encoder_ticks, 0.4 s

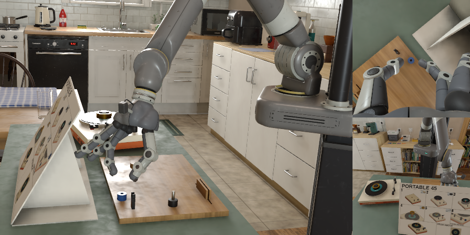R joints -36 35 11 111 30 18 19, 440 483 92, 8 44 -90, 98 -19 0, 37, tips 0 -31 176, 30 123 159, 0 29 178, -30 124 157. Torso joints 759. Camera 40 1506 517, 25 -93 -25, -96 -27 6
1635,2450,2172,3307,2391,2250,2259,37,0,-31,176,30,123,159,0,29,178,-30,124,157,759

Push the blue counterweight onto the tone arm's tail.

1661,2491,2207,3300,2408,2208,2235,37,0,-31,176,30,125,156,0,28,178,-30,125,157,759
